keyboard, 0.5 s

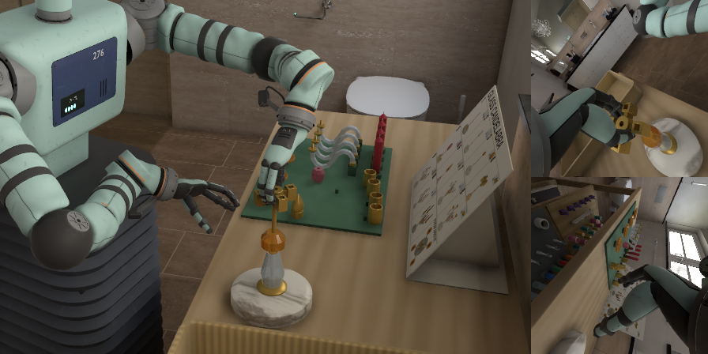R -72 735 1180, 73 58 -36, 48 -7 87, 79, tips 13 -7 104, 18 84 106, 3 86 105. L 28 583 1017, -2 100 0, 37 1 93, 26, tips 13 -20 104, 20 -58 105, 6 -58 105. Base. Camera 818, 1 48 88, 100 -2 0

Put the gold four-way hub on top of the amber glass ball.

L> f6 x15
